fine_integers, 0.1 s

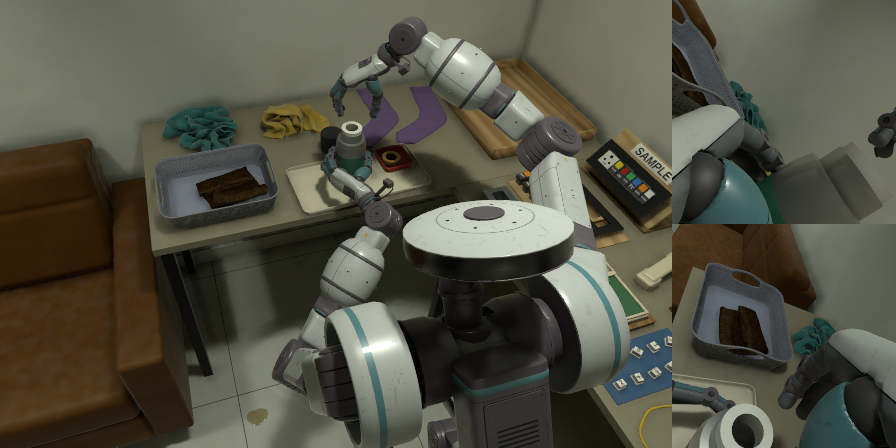R 881 -44 1050, 0 0 -100, 40 92 0, 70, tips 21 13 153, 30 103 155, 6 104 155. L 845 -19 919, 92 -40 0, -40 -92 -2, 78, tips 26 -10 154, 31 -109 155, 6 -108 154. Base. Camera -271 370 1890, 65 -20 -73, -28 -96 2
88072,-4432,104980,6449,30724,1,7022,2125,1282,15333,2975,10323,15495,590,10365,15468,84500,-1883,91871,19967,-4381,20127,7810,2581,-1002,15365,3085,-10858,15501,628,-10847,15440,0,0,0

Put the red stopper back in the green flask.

91159,-7062,102695,7389,30513,5,7049,2135,1232,15332,2970,10356,15495,633,10406,15468,84654,-1914,91135,20051,-4253,19952,6335,2557,-6002,14273,2932,-7629,15137,580,-9005,15152,7,16,-1
